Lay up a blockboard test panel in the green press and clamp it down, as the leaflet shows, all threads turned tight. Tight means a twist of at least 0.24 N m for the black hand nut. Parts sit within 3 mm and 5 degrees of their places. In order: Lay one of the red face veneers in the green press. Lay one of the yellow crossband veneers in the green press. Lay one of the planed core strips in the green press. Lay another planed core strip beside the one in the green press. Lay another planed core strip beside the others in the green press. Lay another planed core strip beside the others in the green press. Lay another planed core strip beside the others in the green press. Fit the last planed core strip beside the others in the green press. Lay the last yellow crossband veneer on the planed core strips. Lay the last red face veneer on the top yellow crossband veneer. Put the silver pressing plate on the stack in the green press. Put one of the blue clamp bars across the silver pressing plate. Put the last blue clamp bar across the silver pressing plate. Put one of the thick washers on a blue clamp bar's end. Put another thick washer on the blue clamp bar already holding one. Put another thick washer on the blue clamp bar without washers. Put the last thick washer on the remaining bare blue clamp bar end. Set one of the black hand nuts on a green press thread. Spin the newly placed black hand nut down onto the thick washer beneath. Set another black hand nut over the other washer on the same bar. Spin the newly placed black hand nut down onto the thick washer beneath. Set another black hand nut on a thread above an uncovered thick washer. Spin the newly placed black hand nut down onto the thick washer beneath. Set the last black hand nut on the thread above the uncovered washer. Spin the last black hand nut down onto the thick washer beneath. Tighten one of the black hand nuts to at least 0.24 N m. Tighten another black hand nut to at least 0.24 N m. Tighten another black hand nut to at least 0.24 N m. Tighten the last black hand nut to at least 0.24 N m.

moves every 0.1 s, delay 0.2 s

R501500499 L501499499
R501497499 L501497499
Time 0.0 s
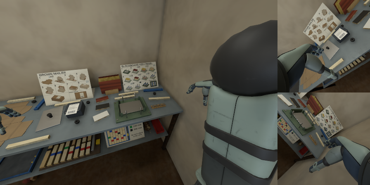C537 R572575337500600500462500592081t513490603i518589604m503590605r489590602e539510276 L357590309500600500538499407081t513510603i518411604m503411605r489410602e389538221 E478537

R501491499e500491501 L501490499e500491502
R501483499e500482502 L501482499e500482501
R501477499e500478501 L501476499e500478502
R501474499e500479499 L501473498e502477503
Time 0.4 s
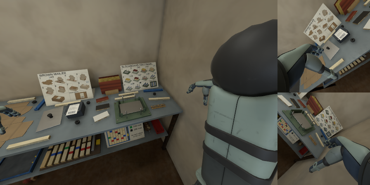C537 R572575337500600500462500592081t513490603i518589604m503590605r489590602e539511276 L358589309500600499538499407081t513510603i518411604m503411605r489410602e389539221 E478537

R501475499e500480499 L501475499e502478502
R501479499e500481501 L501478499e501480502
R501481499e500481502 L501481499e500481502
R501483499e500481503 L501483499e499482502
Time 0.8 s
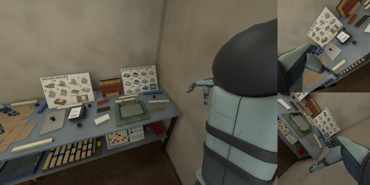C537 R572574337500600500462500592081t513490603i518589604m503590605r489590602e539511275 L357588309500600500538499407081t513510603i518411604m503411605r489410602e389539222 E478537

R501488499e499483504 L501488499e498485501
hold
hold
hold
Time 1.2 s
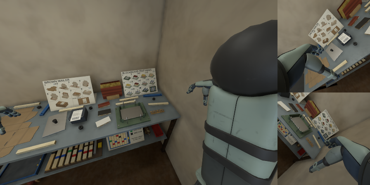C537 R572576337500600500462500592081t513490603i518589604m503590605r489590602e539511276 L357590309500600499538499407081t513510603i518411604m503411605r489410602e389539221 E478537

hold
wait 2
Rr500497501
Ri501500500m501500500r500480499
Ri502500500r501451484
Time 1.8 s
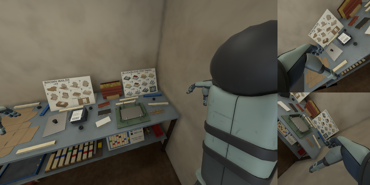C537 R572576337500600500462500592081t513490603i518589604m503590605r489590602e539510276 L357590309500600499538499407081t513510603i518411604m503411605r489410602e389538221 E478537

Rm502500500r502450462
Rr502468458
hold
hold
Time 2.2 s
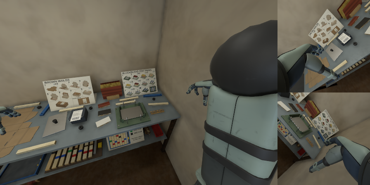C537 R572575337500600500462500592081t513490603i519589604m504590605r490543586e539510276 L357590309500600499538499407081t513510603i518411604m503411605r489410602e389538221 E478537

Rr500500495
Rr500501496
B504502499
B511506498
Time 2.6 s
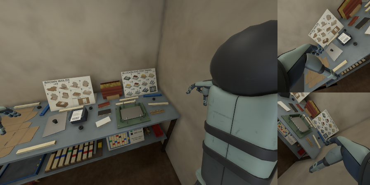C537 R572575337500600500462500592081t513489603i520589604m505590605r491533558e539510276 L357590309500600499538499407081t513510603i518411604m503411605r489410602e389538221 E478537

B518509497
B524512496
B530515495
B535518494
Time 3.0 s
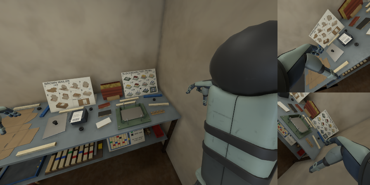C537 R572576337499600501462499592081t513489603i520589604m505590605r491534555e537510278 L357589310500600500538500407081t513510603i518411604m503411605r489410602e388539223 E478537

L500499499 B540521494
B544523493
B547524492
B551526491
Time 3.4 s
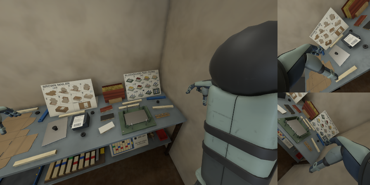C537 R572576337500600500462500592081t513489603i520589604m505590605r491534555e538510277 L357590309500600499538499407081t513510603i518411604m503411605r489410602e388538222 E478537

B553527491
B554527491
B555528491
B554528491
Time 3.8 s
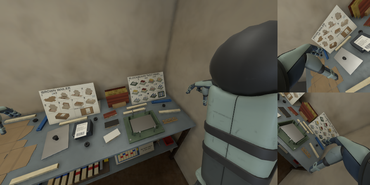C537 R572576337500600500462500592081t513489603i520589604m505590605r491534555e539510277 L357590309500600499538499407081t513510603i518411604m503411605r489410602e389538222 E478537

B553527491
B552526491
B549525491
B545523492
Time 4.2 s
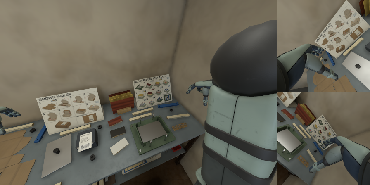C537 R572575337500600500462500592081t513489603i520589604m505590605r491534555e539510276 L358590309500600499538499407081t513510603i518411604m503411605r489410602e389538221 E478537

B541521493
B537519494
B532516495
B525513496
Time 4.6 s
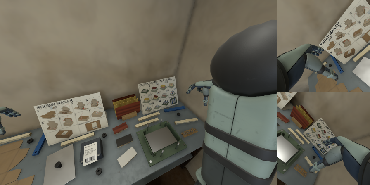C537 R573575336500600500462500592081t513489603i520589604m505590605r491534555e540510275 L358590309501600499538499407081t513510603i518411604m503411605r489410602e390538220 E478537

B519510497
B513507498
B507503499
hold
